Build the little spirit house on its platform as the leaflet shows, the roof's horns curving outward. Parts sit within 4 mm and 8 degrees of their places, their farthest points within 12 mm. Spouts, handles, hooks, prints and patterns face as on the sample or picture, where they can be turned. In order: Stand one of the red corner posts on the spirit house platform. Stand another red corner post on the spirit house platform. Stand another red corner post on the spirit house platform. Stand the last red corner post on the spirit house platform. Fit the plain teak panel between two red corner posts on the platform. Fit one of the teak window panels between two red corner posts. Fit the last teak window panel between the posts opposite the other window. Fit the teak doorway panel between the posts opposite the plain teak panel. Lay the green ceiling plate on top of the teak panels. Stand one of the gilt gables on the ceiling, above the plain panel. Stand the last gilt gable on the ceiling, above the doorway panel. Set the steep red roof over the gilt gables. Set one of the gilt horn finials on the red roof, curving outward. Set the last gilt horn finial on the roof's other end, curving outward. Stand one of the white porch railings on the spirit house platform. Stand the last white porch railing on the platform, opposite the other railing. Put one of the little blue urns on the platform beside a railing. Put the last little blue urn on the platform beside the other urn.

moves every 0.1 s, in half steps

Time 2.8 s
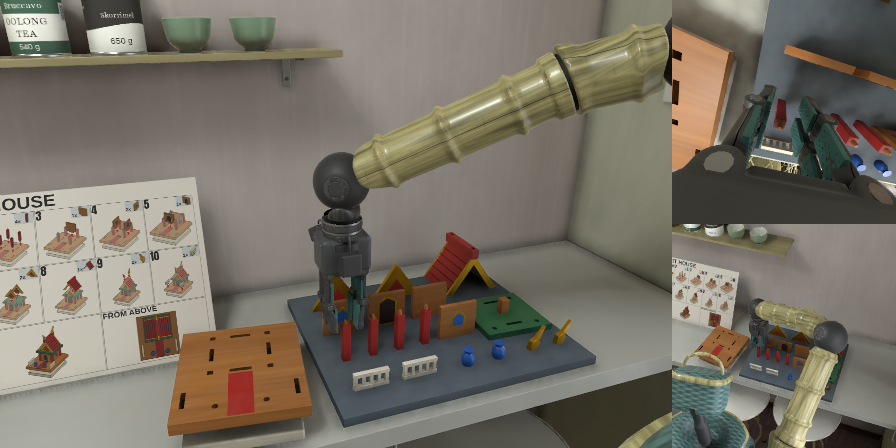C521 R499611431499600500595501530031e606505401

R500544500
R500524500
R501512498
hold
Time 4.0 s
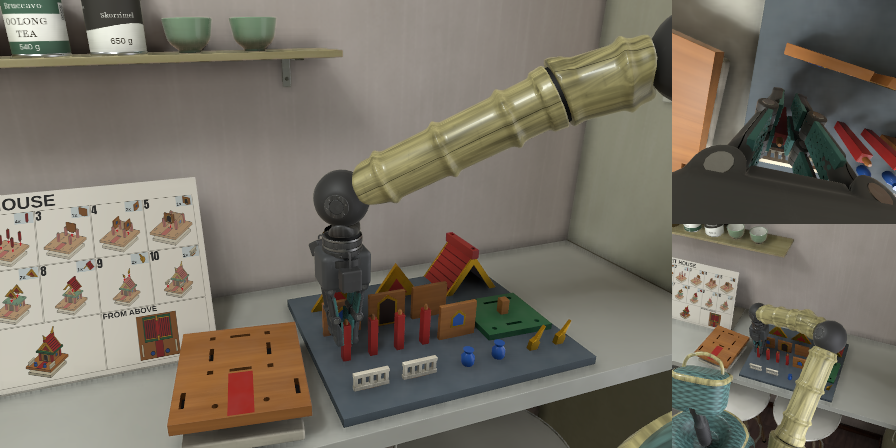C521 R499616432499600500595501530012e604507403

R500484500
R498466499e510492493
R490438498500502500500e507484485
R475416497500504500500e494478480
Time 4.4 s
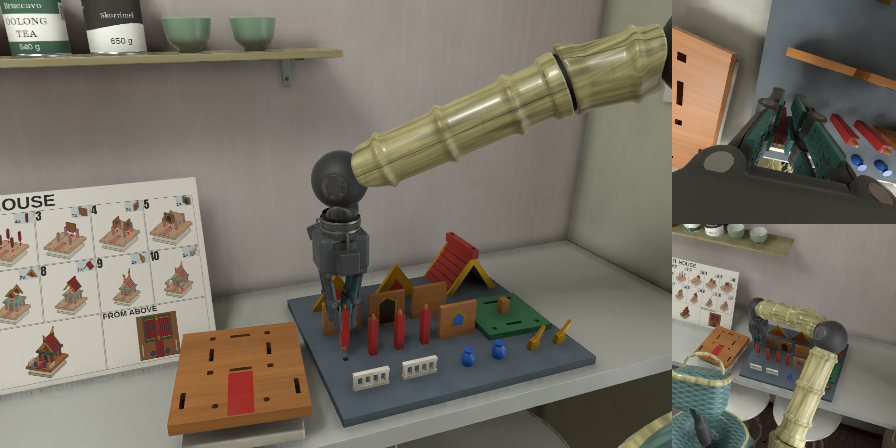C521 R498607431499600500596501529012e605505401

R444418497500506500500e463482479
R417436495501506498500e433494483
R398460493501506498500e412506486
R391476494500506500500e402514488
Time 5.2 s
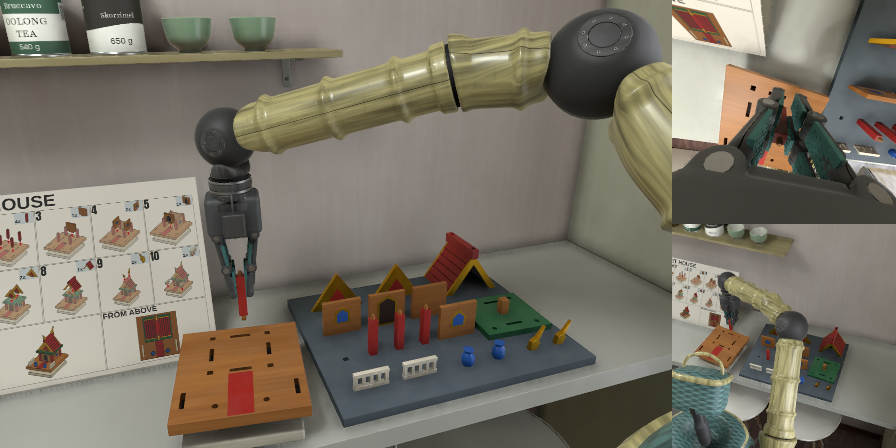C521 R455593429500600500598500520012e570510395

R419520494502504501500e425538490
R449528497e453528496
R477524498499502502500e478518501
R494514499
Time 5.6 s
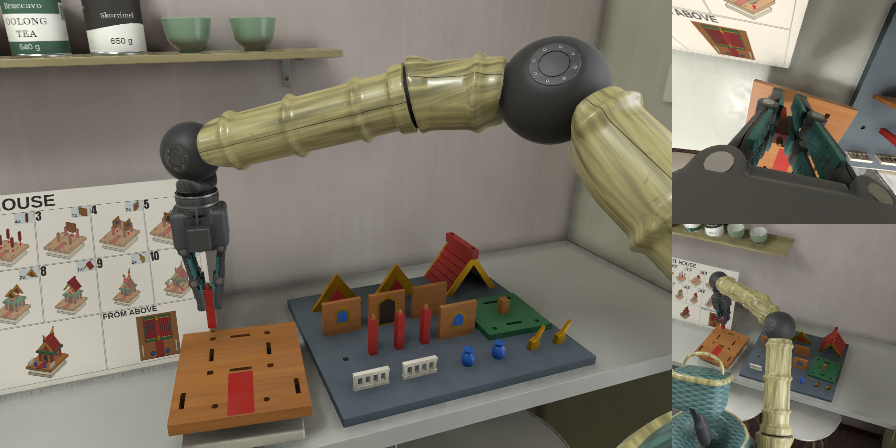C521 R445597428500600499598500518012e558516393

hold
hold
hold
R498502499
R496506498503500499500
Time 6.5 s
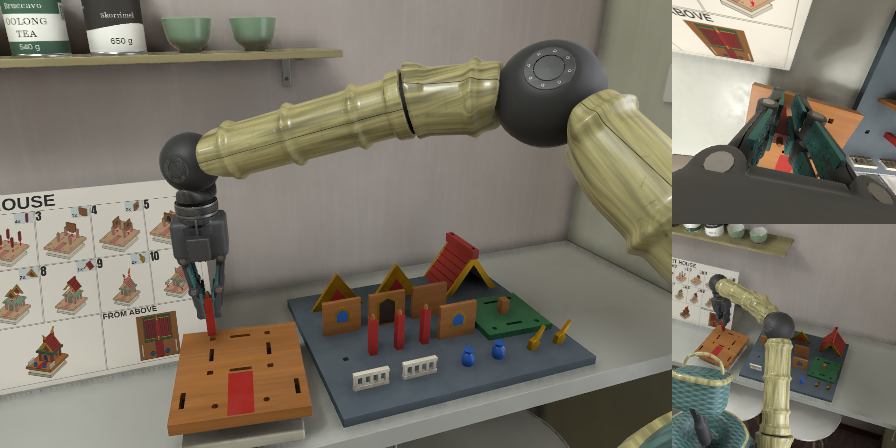C521 R445601428500600500598500518012e557517393

R498514499
R500518500
R500520500
R500520500
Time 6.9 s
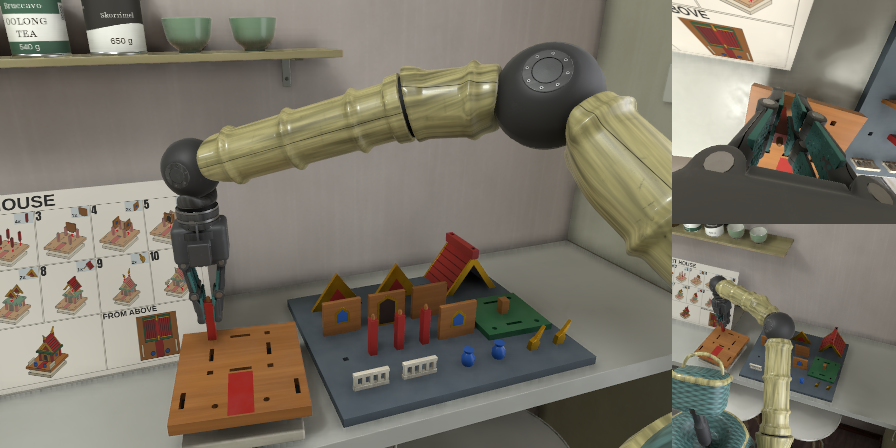C521 R445603428500600500598500518012e557518394

R500516500
R500514500
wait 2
R500508500
R499502502499498497500
R499500502
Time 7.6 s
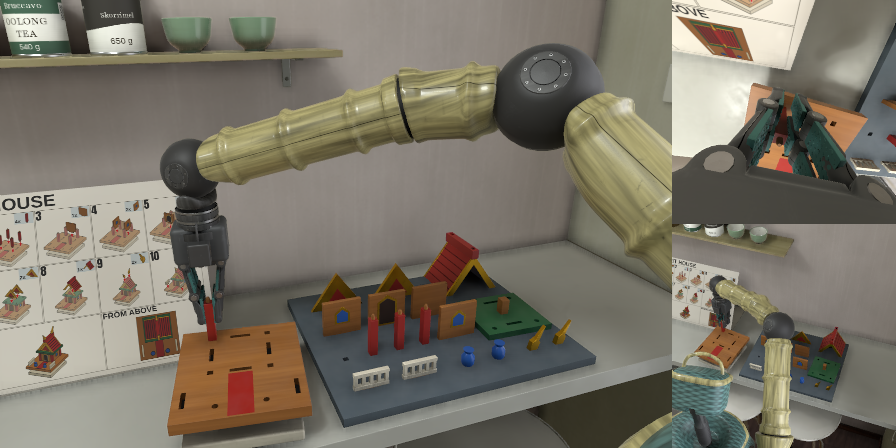C521 R445603428501600499598499519012e556518394

R500500500500500500515
hold
hold
hold
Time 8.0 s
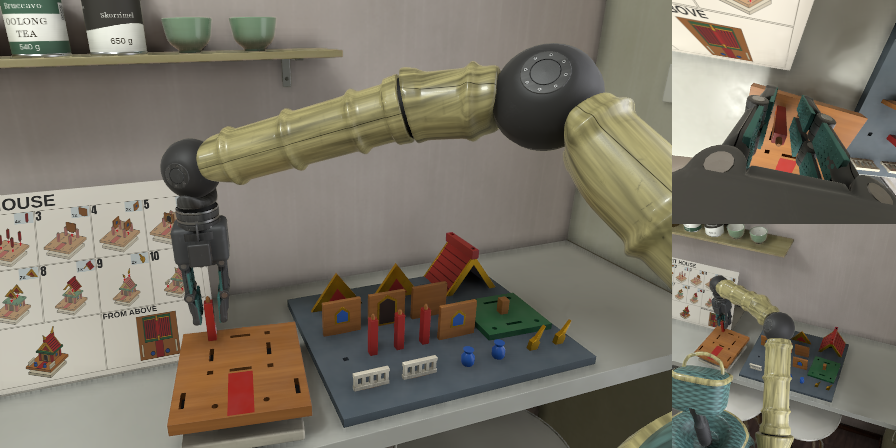C521 R445603428501600499598500518027e556518394

R498496499
R500484500
R502466501e506492496
R509436500e514482493
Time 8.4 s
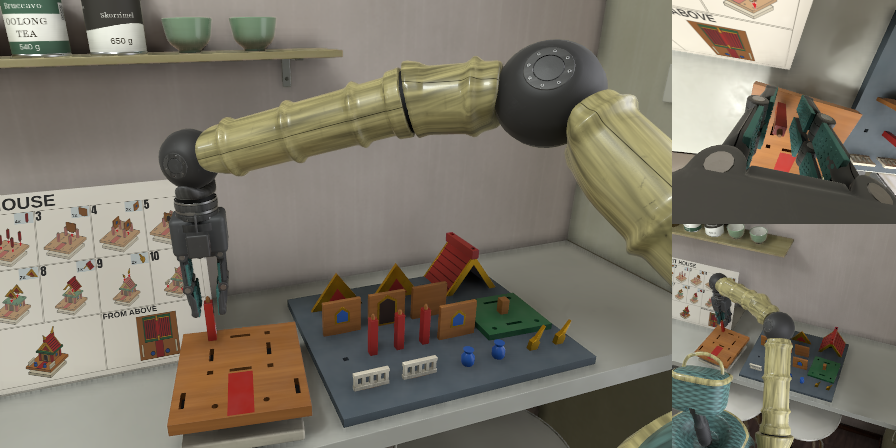C521 R445598428501600500598499518027e557517393

R523420502e526468490
R558436507500496500500e559458501
R593472509500494500500e589456512
R610498515500494500500e604462519
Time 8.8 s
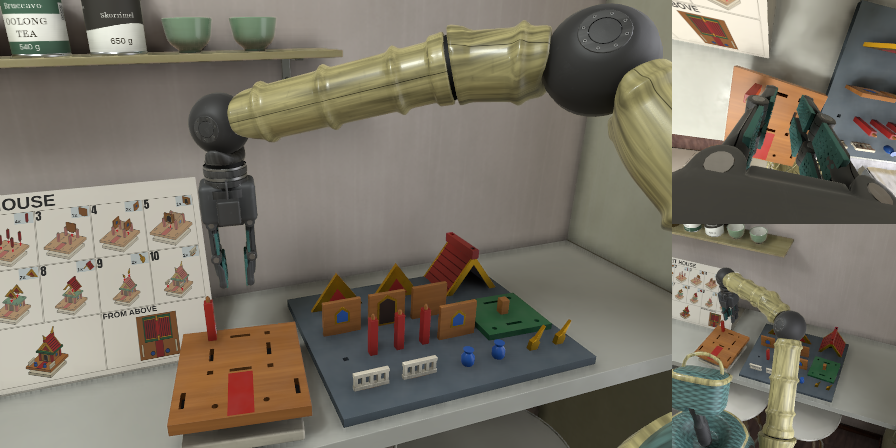C521 R460587430500600500598500521027e569509393

R612512514500492500503e605472519
R610520510500492500503e604478519
R610522510500494500500e601482515
R609522512498494499500e600486512
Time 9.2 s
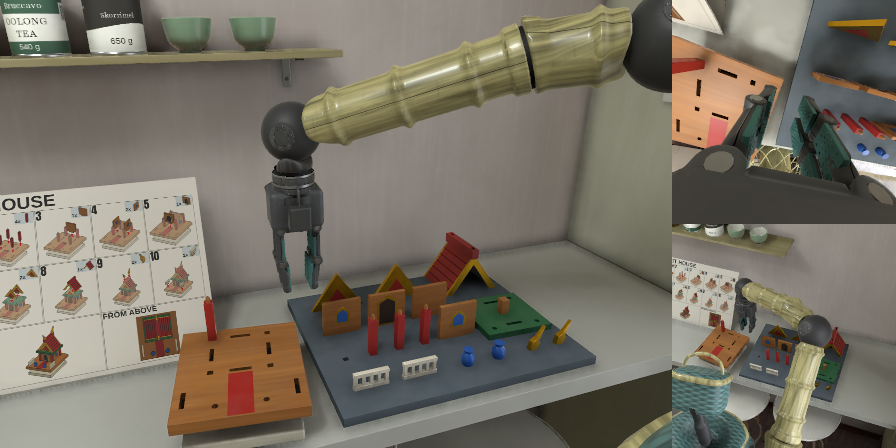C521 R481591432499600501597500526030e593503397

R609524512498492499500e598492512
R607530511500492500500e597498509
R599534510500494500500e586502508
R572538506498496499500e559506509
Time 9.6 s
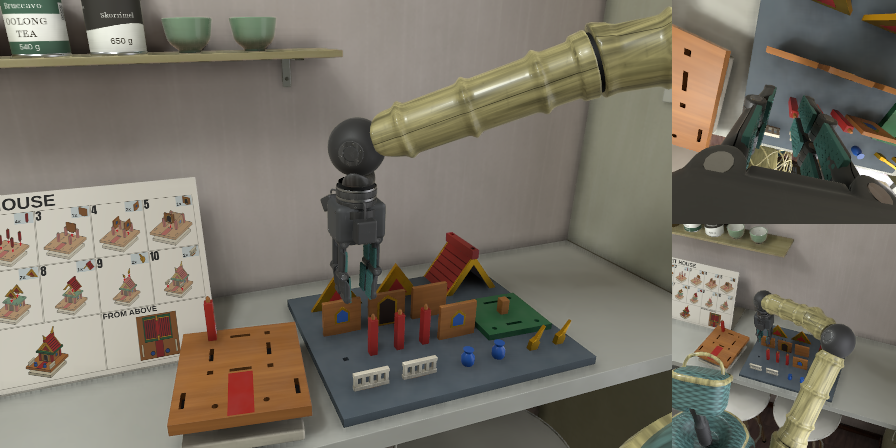C521 R506598435498600501595501531030e614502399

R544538505e533508509
R519530502e513508506
R504514500501498498500
hold
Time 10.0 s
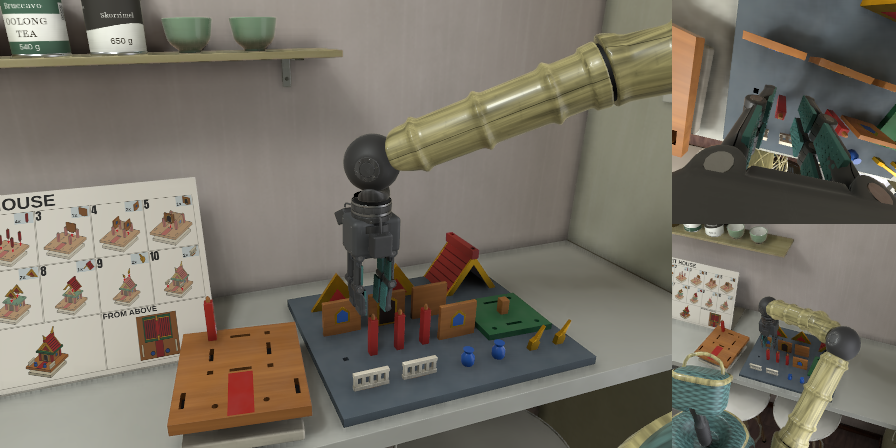C521 R510604435499600500595501532030e618504400

R500500500500500500500
hold
hold
R498510499500502500500
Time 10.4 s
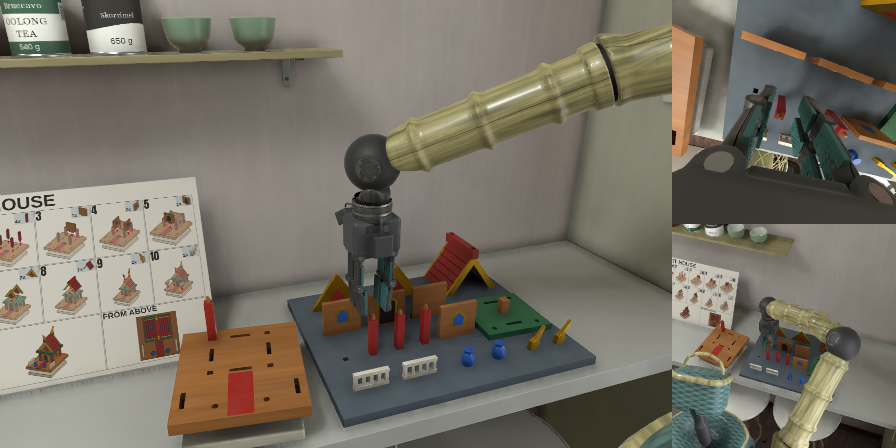C521 R511604435499600500595501532030e618504401

R498522499
R500538500500502500500
R500550500500504500500e489516515
R501544498
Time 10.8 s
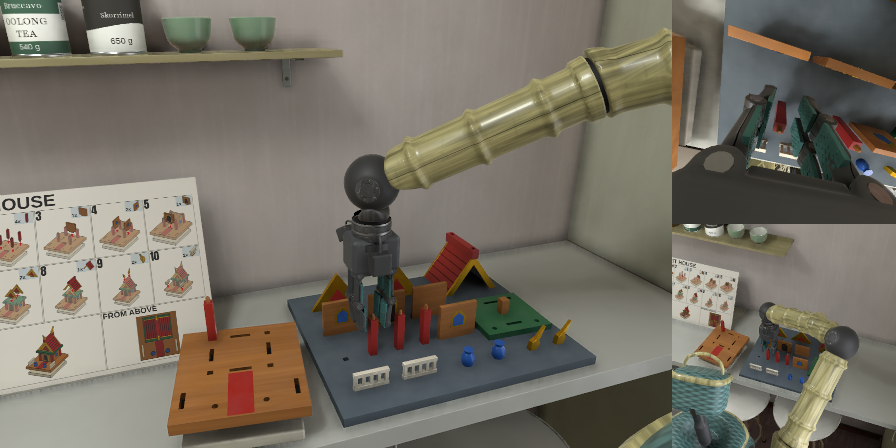C521 R511613435499600500595501530030e616506402

R500532500
R500518500
hold
R500502500
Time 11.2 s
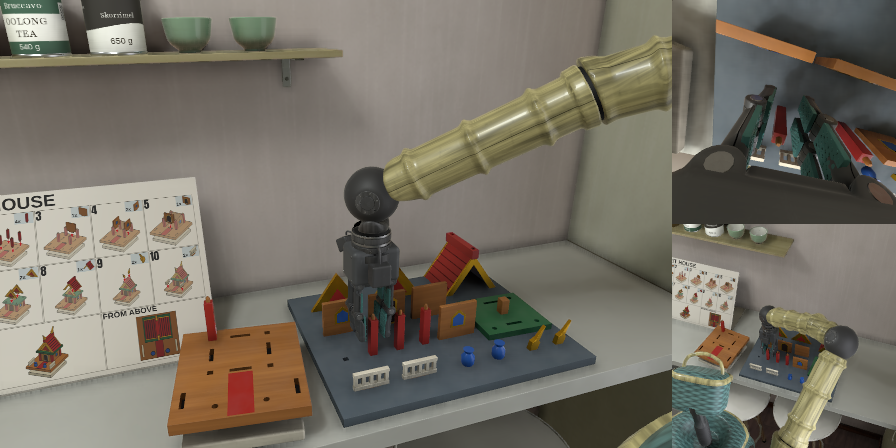C521 R511616435499600500595501530030e615507404

R501500498500500500470
hold
R498500499
hold
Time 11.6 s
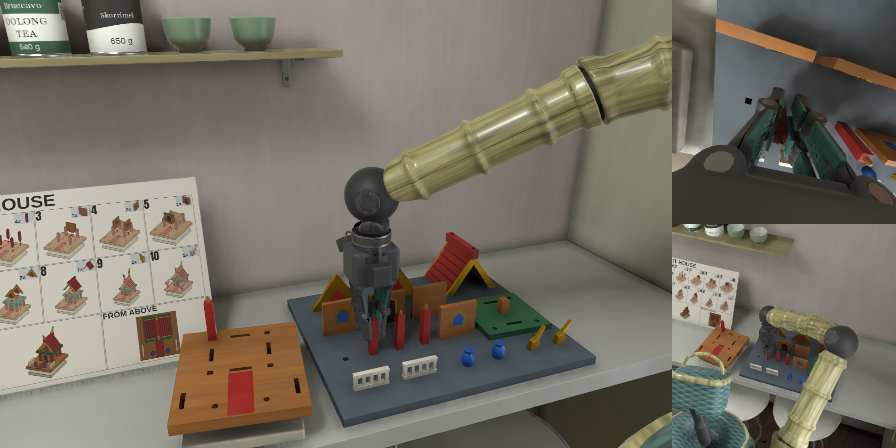C521 R511617435499600500595501530012e615507404

hold
hold
R500498500
R500488500
R498472499
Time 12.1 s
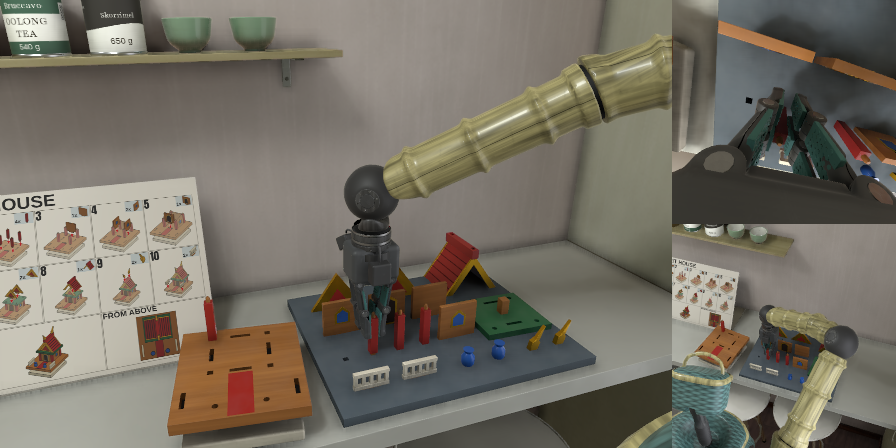C521 R511616435499600500595501530012e615507403

R487450499e502488490
R475434497500502500500e492486488
R449434496500506500500e467486485
R426446495500508500500e440490488
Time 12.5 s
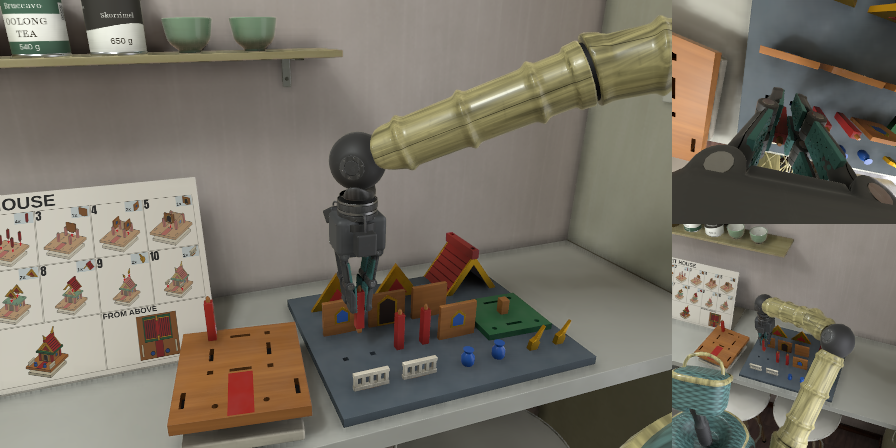C521 R503601435499600500596501527012e613504401

R409456492498506499500e424496489
R407464493500506500500e419502490
R407472493500508500500e418508491
R407478493500508500500e416510491
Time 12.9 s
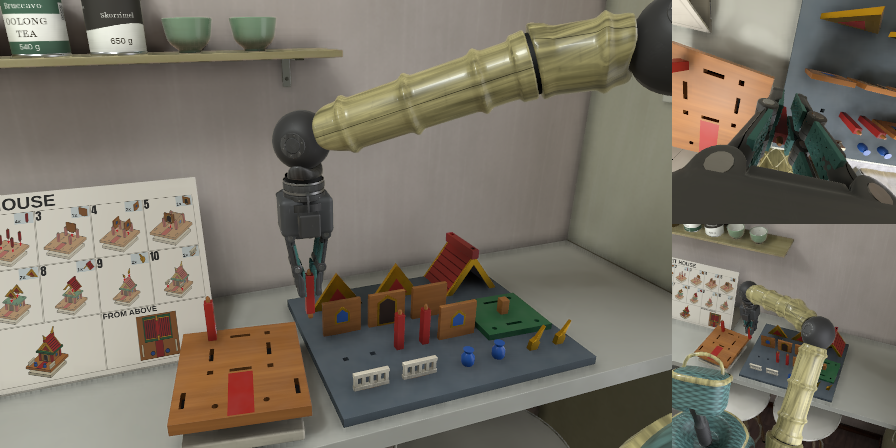C521 R485594433500600499597500523012e595504398

R408492494501506503500e418514491
R416506492501506503500e426522495
R445522495
R474530499
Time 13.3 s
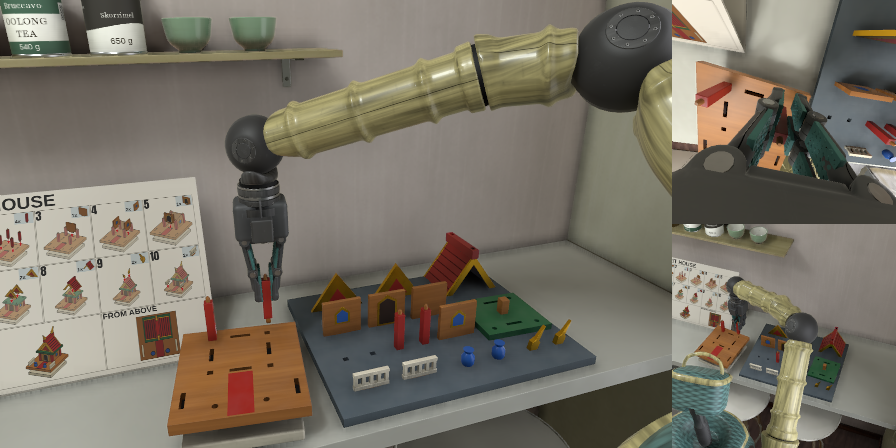C521 R468596432500600499598501519012e579508397

R493522501
R500512500
hold
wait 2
R501502498
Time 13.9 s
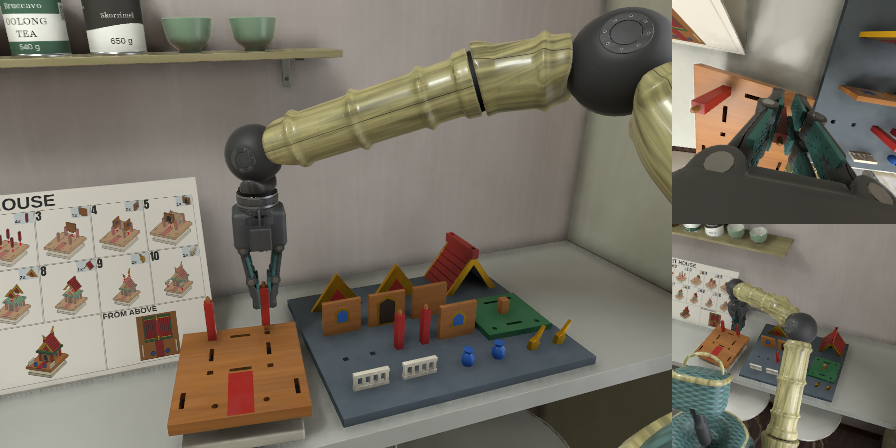C521 R467599432499600500598501519012e578509398

R501506498501500498500
R500512500
R500516500
R500518500
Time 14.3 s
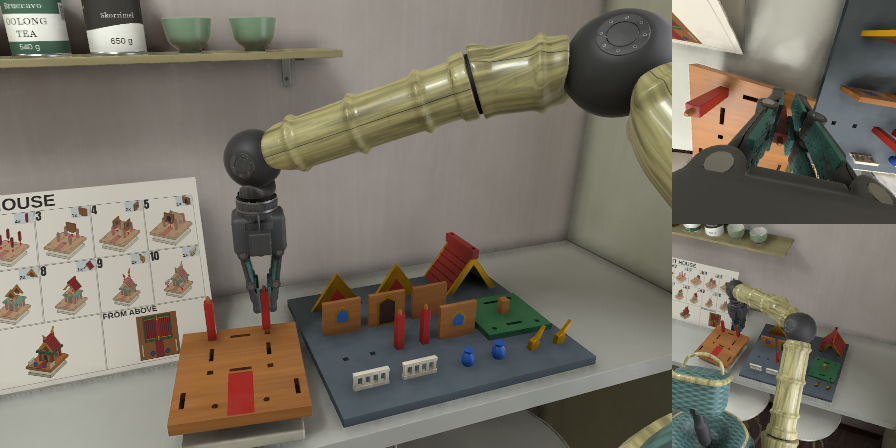C521 R467601432500600500598500519012e577510398

R501516498
R500518500
R500520500
R500516500
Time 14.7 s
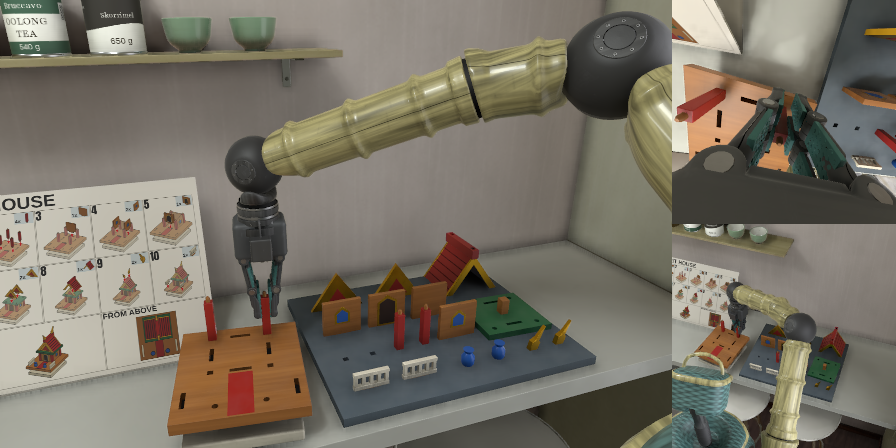C521 R467603432499600500598501519012e577511398

hold
hold
R500508500e502504505
R500502500e503502503
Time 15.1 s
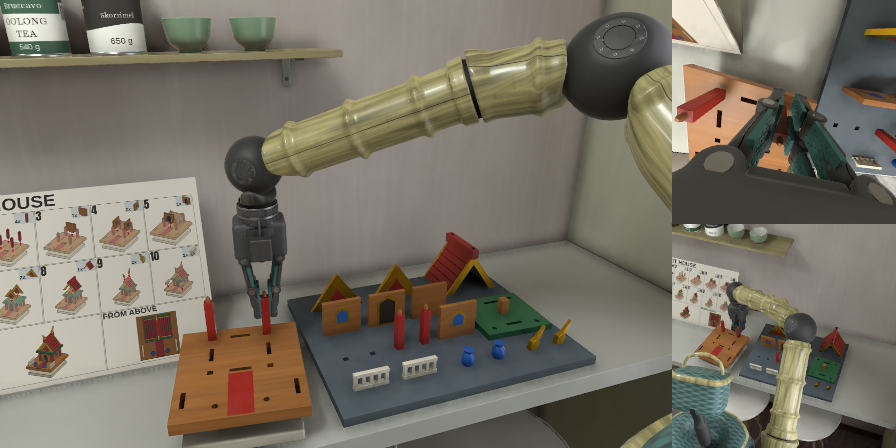C521 R467603432500600500598500518012e577511398

R500500500e502500501
R500500500500500500515
hold
hold
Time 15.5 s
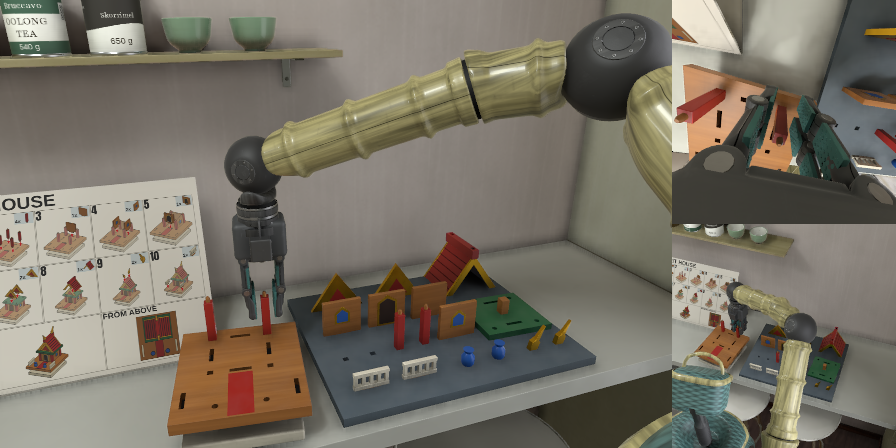C521 R467603432500600500598500518028e577511399

hold
R501496498
R501486498
R500470500
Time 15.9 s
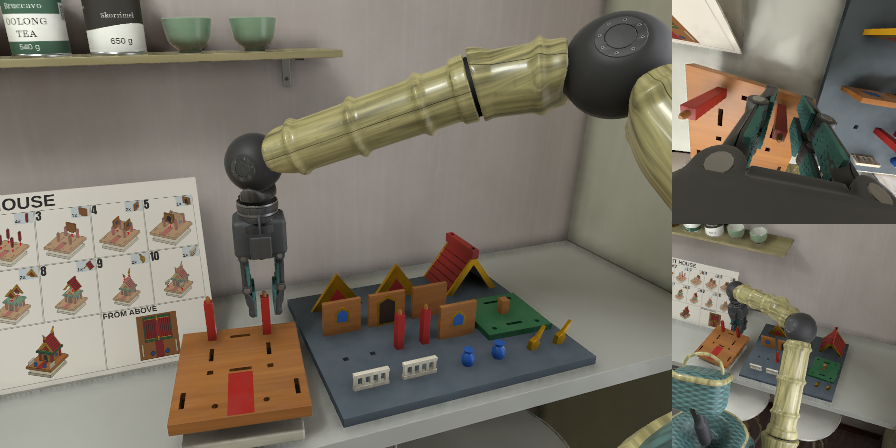C521 R467601432500600500598500519027e577510398

R502444501
R511428501e519476487
R544436505500498500500e548474496
R576464511500494500500e576474502
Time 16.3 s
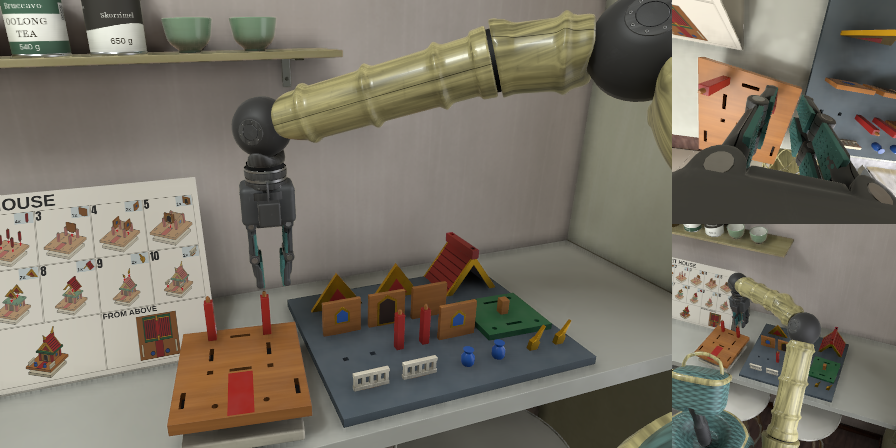C521 R473588433500600500598500520027e583505396

R596490515500492500500e591480508
R600508512500492500503e592486511
R598518512500492500503e590492510
R597522513500492500500e586498508
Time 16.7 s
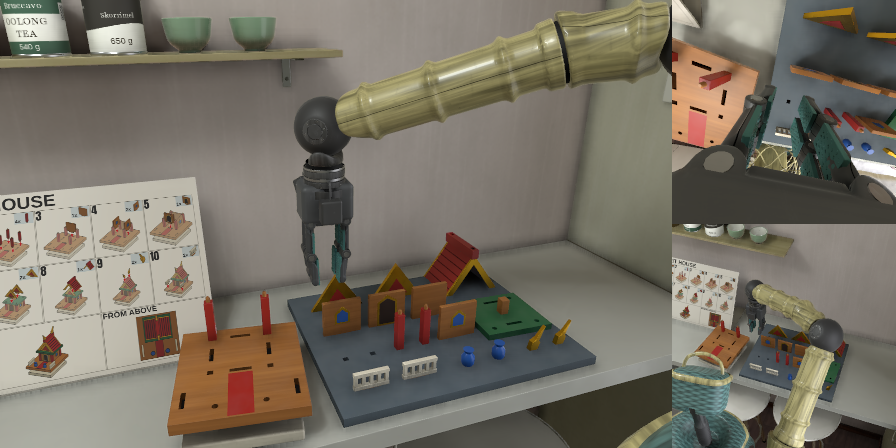C521 R495590436499600500597501526030e603502398

R598524512498492499500e584502508
R598526512499492497500e585504506
R592532511501494498500e578508507
R581540510500494500500
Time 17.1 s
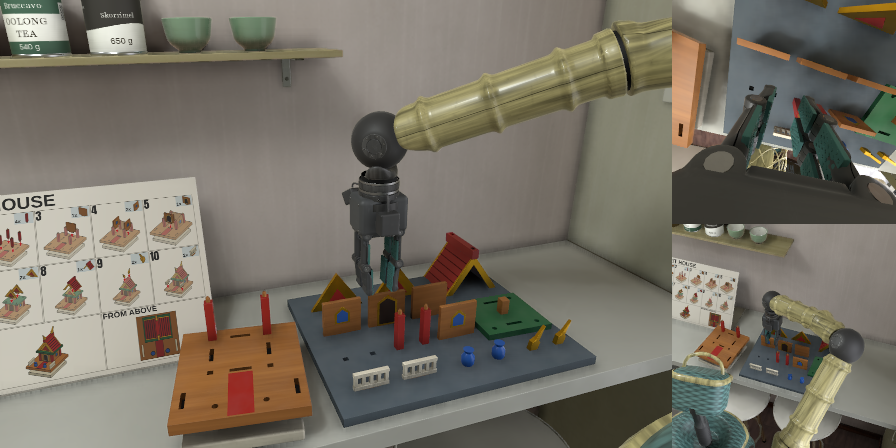C521 R516597438499600500595501531030e622503399

R556540508498494499500
R533534504
R513522501
R503512499
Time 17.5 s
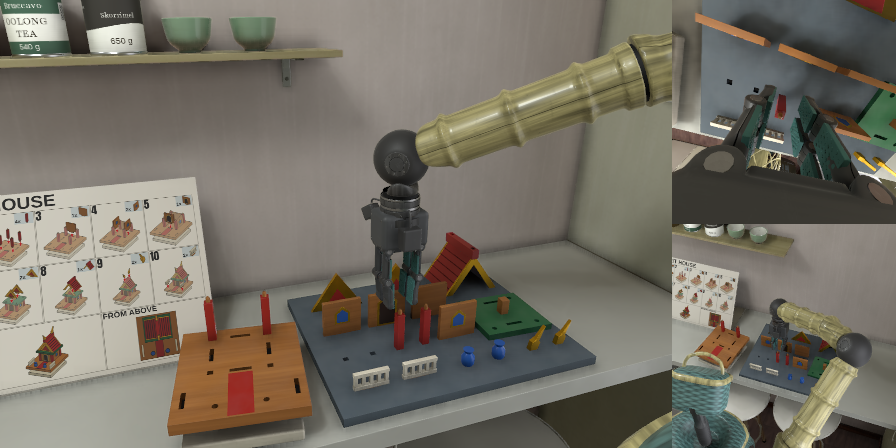C521 R522603439499600500594501533030e629505400

hold
hold
hold
hold
R500510500
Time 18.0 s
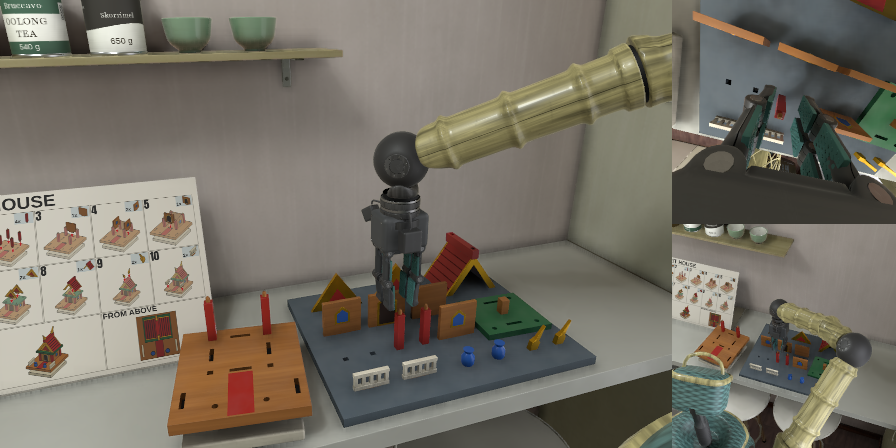C521 R522604439499600500594501533030e628505401

R498522499502502501500
R498538499e494512513
R500548500500502500500e493518516
R500544500e492516514
